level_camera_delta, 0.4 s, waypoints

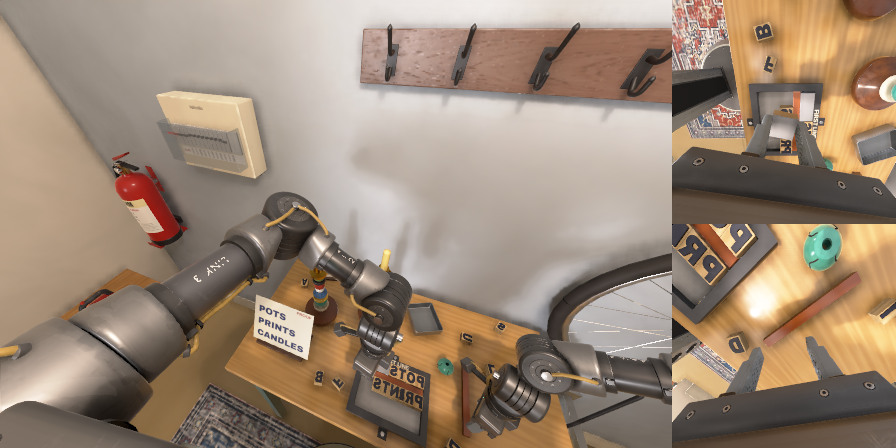R 364 755 131, 0 100 0, 73 0 69, 60. L 87 666 218, 0 100 0, 57 0 82, 33. Base. Camera 828, 0 65 76, 100 0 0

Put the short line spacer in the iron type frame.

R500501502500500500500 L500501502500501499467 B496500503
